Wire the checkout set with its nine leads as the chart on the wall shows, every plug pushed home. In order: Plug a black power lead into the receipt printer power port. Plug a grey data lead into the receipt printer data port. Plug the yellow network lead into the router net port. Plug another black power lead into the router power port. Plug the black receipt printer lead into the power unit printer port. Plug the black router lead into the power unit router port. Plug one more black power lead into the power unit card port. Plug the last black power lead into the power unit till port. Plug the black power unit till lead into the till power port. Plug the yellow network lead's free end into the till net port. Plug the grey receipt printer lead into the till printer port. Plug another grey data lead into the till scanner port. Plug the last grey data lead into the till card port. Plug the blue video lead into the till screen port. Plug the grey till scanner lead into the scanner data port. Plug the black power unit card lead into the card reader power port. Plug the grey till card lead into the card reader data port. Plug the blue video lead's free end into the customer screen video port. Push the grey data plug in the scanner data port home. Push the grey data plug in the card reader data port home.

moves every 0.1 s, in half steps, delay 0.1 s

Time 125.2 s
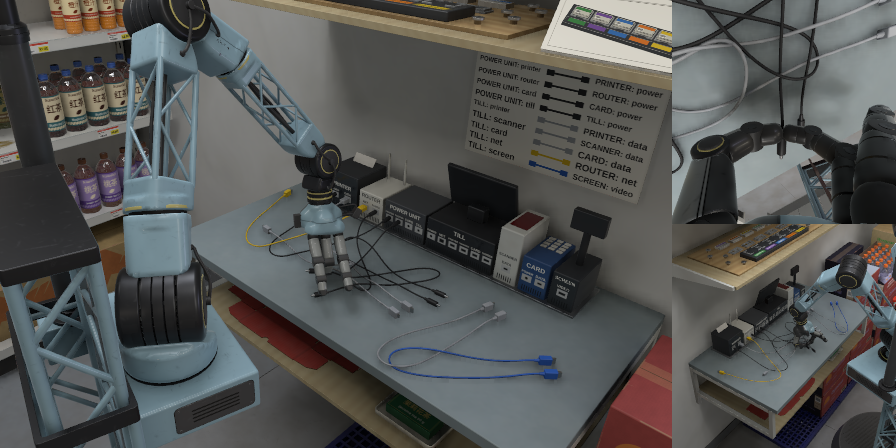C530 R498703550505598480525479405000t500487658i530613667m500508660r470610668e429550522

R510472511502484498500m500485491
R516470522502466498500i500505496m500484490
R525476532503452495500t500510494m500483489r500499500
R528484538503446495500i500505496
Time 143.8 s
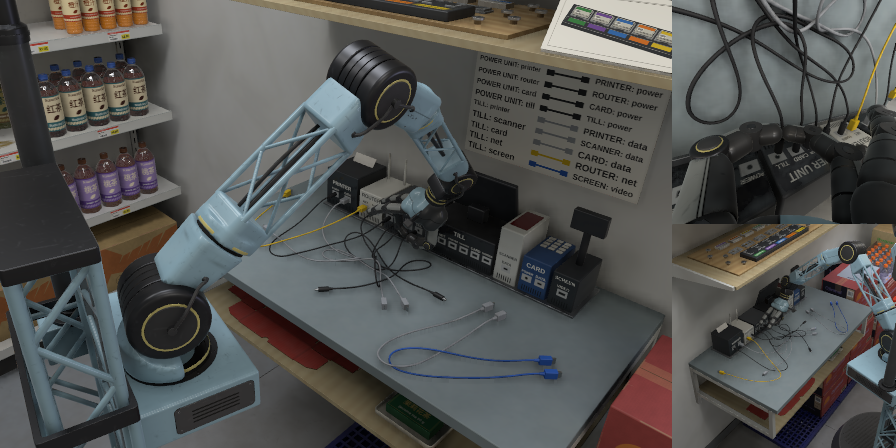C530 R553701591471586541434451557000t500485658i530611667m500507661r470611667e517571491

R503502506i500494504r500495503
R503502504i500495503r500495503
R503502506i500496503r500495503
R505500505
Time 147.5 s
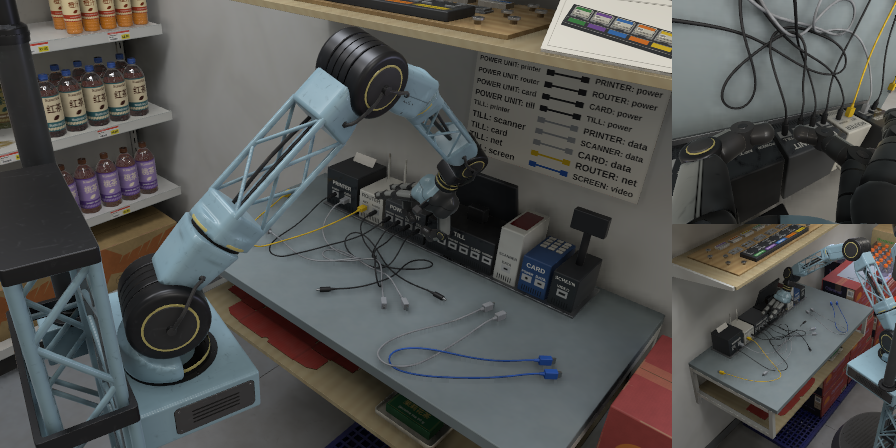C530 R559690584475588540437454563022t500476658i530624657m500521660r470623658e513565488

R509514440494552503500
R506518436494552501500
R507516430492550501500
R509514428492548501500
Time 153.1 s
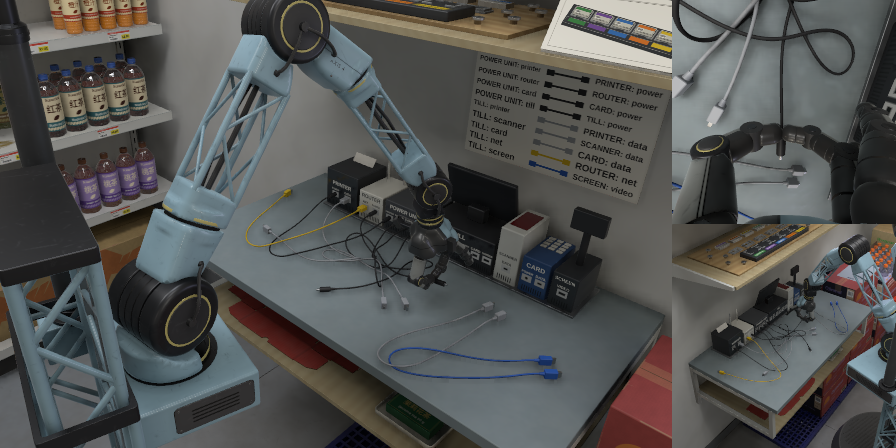C530 R564703543515598515570479568000t500486658i530600674m500507660r470605672e482550503

R494468513504478501500t500509495m500486491r500495503
R489476522507462503500i500497501m500485491r500494503
R485486533509450505500t500510494i500499500m500484490
R483490535511444504500i500501499m500483489r500499500
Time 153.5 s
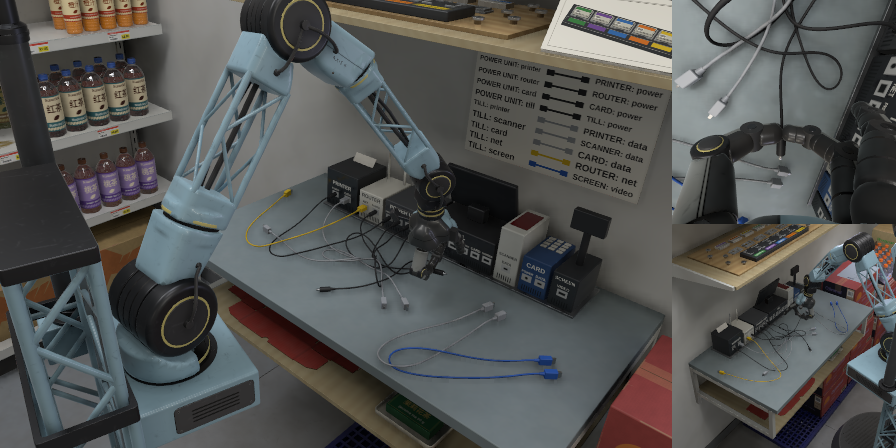C530 R562697547510597521555477581000t500486658i530596676m500507660r470599675e482548497

R484492537513444504500t500511494i500504498r500501499
R482492541513444506500t500511493i500505498m500482488r500503498e540512473
R483492545513444508500t500512493i500505498m500481488r500504498e542518485
R488492553513442508500i500504498m500480487r500504498e547526492
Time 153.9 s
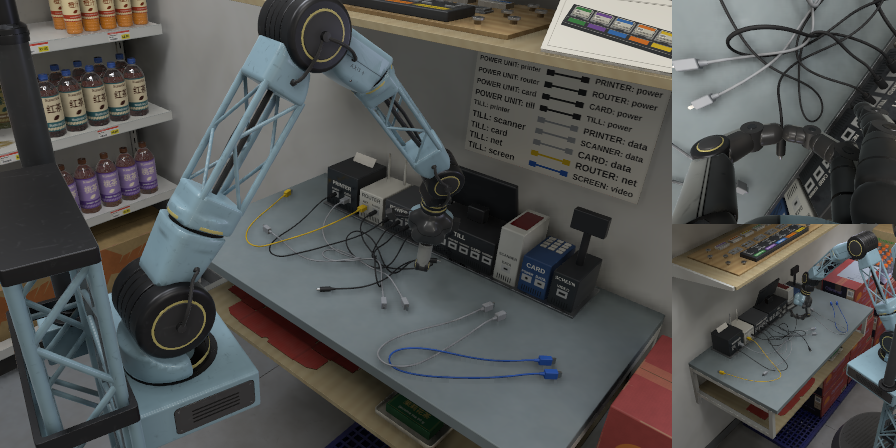C530 R558695556496595530518471594000t500486658i530600674m500507660r470599674e490549490

R493496556511442508500t500513492m500480486e555534499
R495500559511444508500m500479485
R495502556513444508500
R495502545513444506500t500515491i500499500m500478484
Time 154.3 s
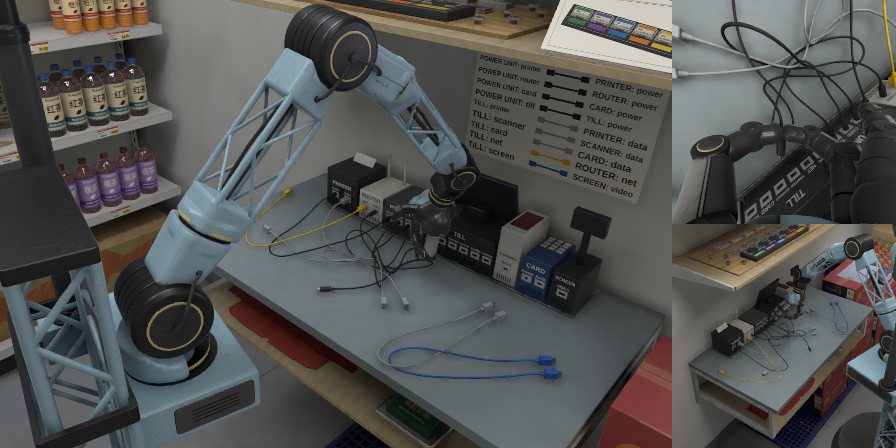C530 R556694568478592533480463591000t500486658i530603672m500507661r470602672e500555490

R498502537511444506500m500477484r500499500
R499502531511446506500t500515490i500498501m500476483r500499501
R505510530511450506500
R515522530509456505500t500516489i500498501m500475481r500498501
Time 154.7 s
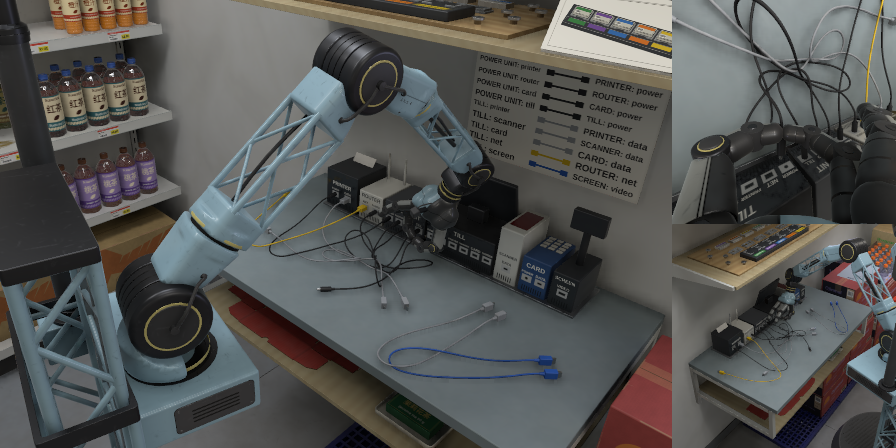C530 R555694575461588527447454572000t500487658i530601673m500507661r470602673e511565492

R521530531507468505500
R519530527505484503500t500517489i500498501m500473480r500497501
R513520516
Ri500497502m500474481r500497501e500508512
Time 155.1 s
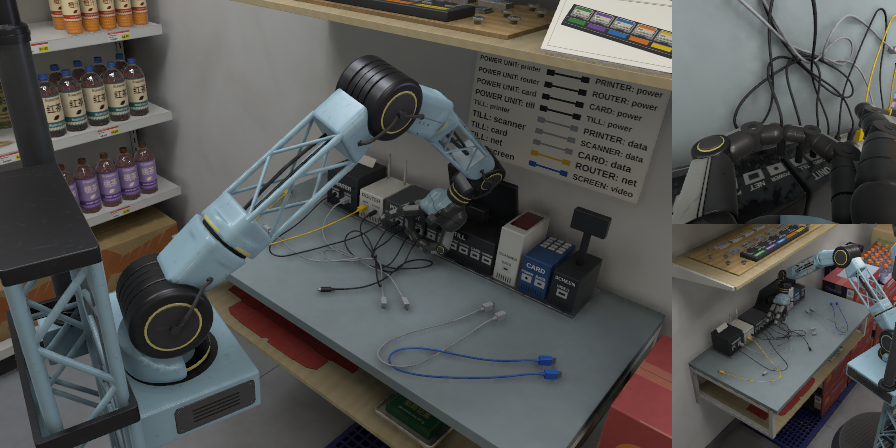C530 R559700582454586523435450557000t500487658i530599674m500507661r470599674e522579497

Ri500496502r500496502
Rt500513492i500493503m500479486r500493503
Rt500510494i500493503m500484490r500494503
R504500501t500508495i500497501m500487492r500497501
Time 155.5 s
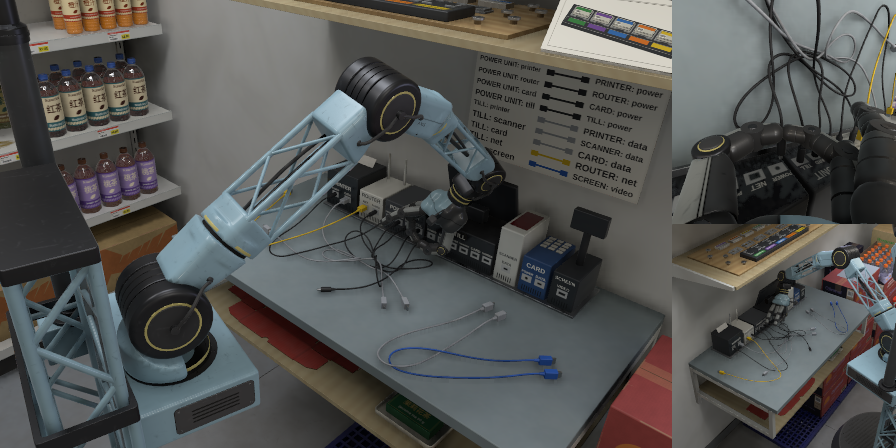C530 R559700582454586523435450558000t500487659i530594676m500507661r470594676e521579498

R509500507498498500500t500507496m500489493
R514500510496498503500i500502499m500490494r500502499
R516500512t500506497m500491495
R514500510498500502500
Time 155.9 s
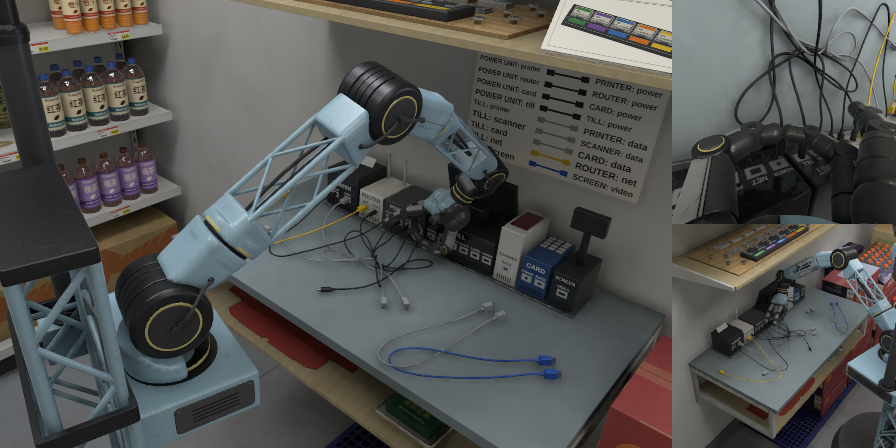C530 R561701583453586521435450558000t500486659i530593677m500507661r470593677e522581500

R507502507t500505497m500492495
R503506506i500502499r500502499
R501504504i500503499m500493496r500503499
R501500504i500504499r500504499
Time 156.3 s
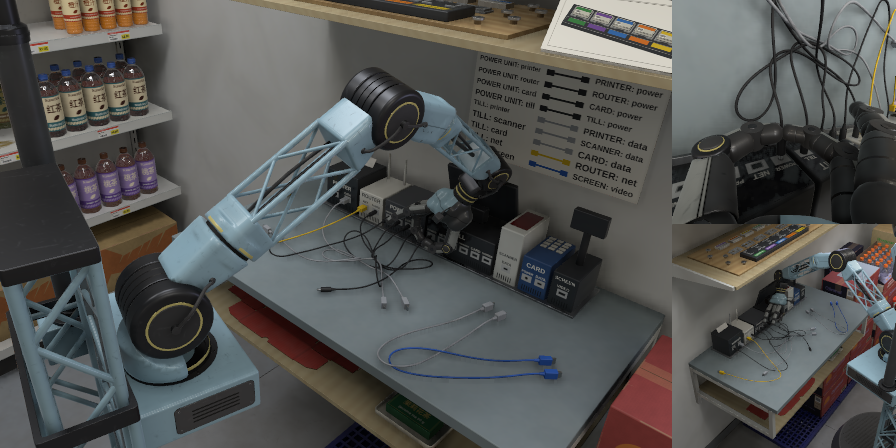C530 R563701585452585521436450558000t500486659i530594676m500507661r470594676e523584502

R503500506i500504498r500504498
hold
Ri500500499m500492495r500500499
Rt500506496i500498501m500491494r500498501
Rt500507496m500490494
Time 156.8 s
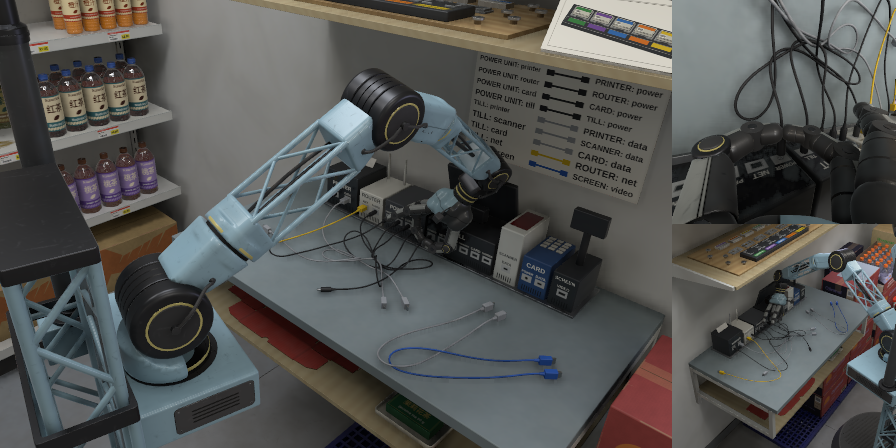C530 R563701585452585521436450558000t500486659i530597674m500507661r470597674e523584502

Ri500498502m500489493r500498502
R505498503t500508495i500498501m500488492r500498501
R507498507
R509500509504500499500m500488493
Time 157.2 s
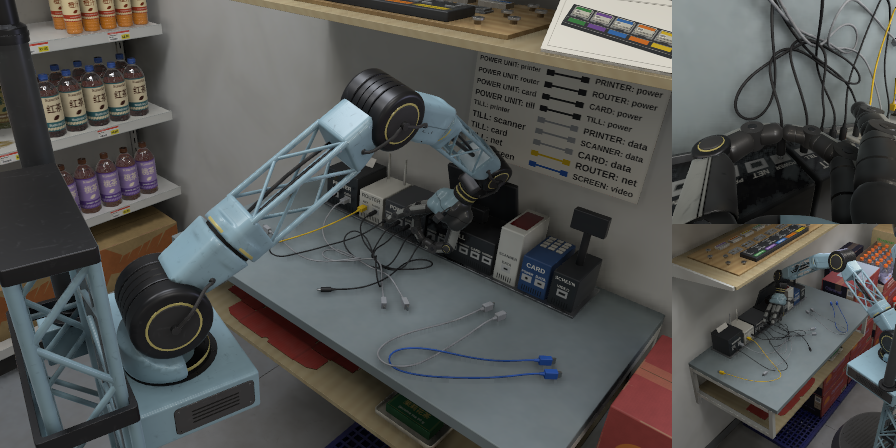C530 R563701585452585521436450558000t500486659i530595676m500507661r470595676e523585502

R507500507512498498500
R507498507516498497500
R509496507518498499500
R508496509514500500500
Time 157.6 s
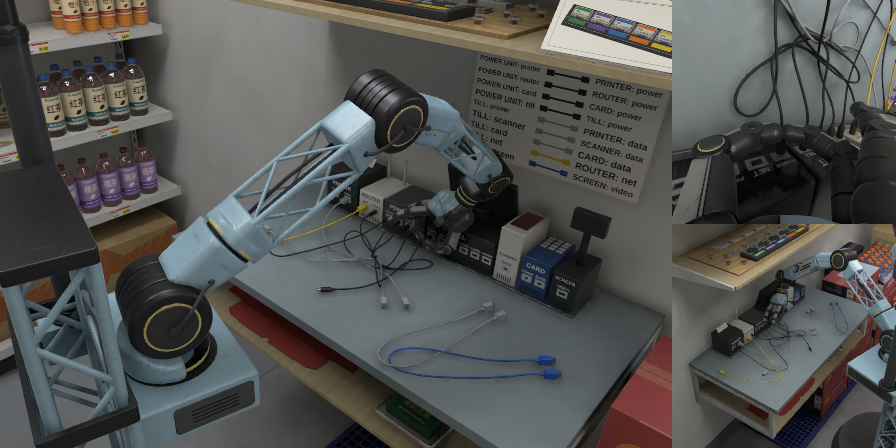C530 R564701586453584527435446553000t500486659i530595676m500507662r470595676e525584499

R509496509508500499500
hold
hold
R509496509
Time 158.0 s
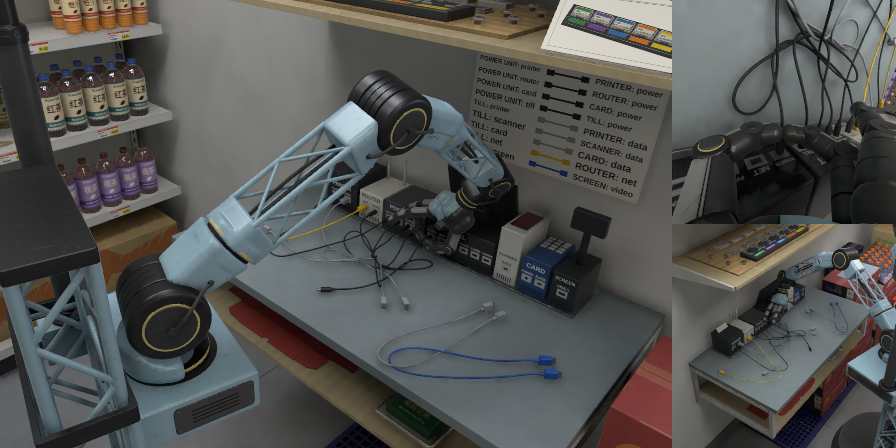C530 R564701586453583531435444551000t500486659i530595676m500507662r470595676e526584497

R510496511
hold
hold
hold
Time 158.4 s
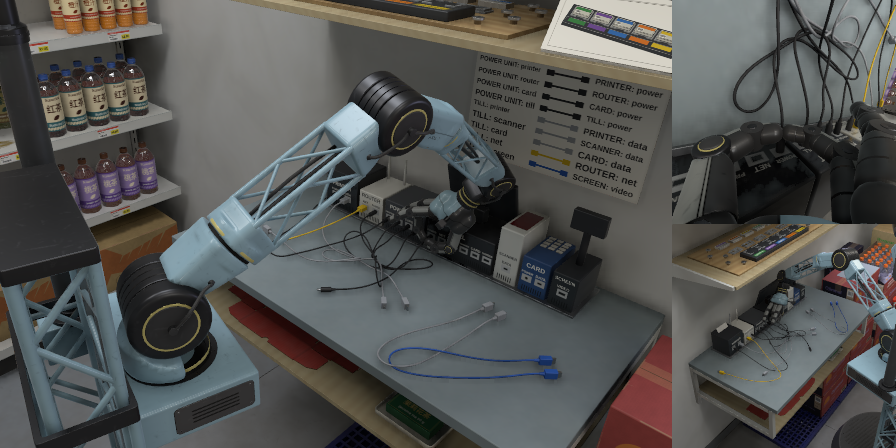C530 R565701587453583531435444551000t500486659i530595676m500507662r470595676e526584497

R500496502t500506496m500491494
R498496498500500498500t500502499m500497498
R495496497499500496500t500499500m500501500
R493498495497500496500
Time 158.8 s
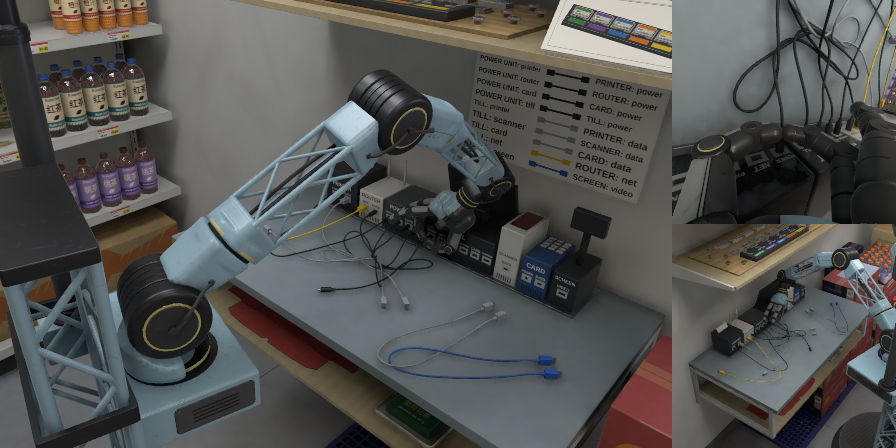C530 R564701587454583531434445551000t500486660i530595676m500507662r470595676e526584497

R495498495497498496500t500499500m500501500
R497496496497498496500t500498500i500504498m500502500r500504498
R503488491497500496500t500496499i500515492m500506499r500515492
R504480489497500496500t500493499i500520489m500509499r500517491
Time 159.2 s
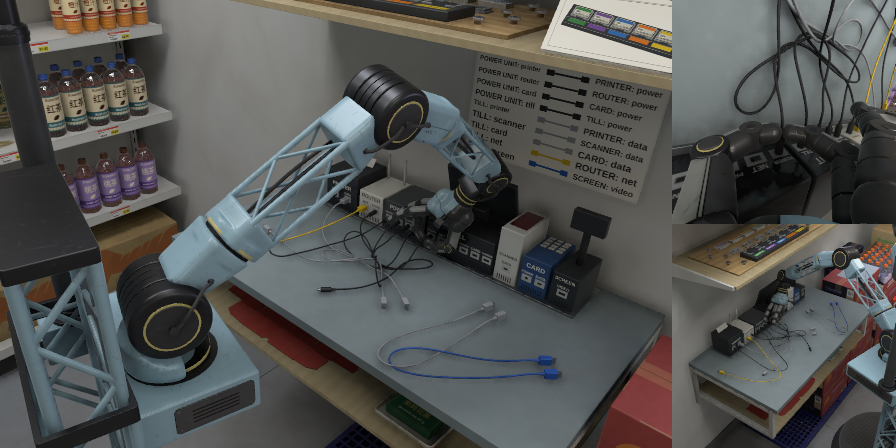C530 R564700585456585529432448552003t500484659i530599674m500510662r470599674e524581497

R508468487497500496500t500491499i500519488m500511499r500516490
R508460487497500496500t500491499i500514490m500510499r500515490
R492460499500504490500t500495499i500510492r500513490
R467464520501506484500t500499500i500507494
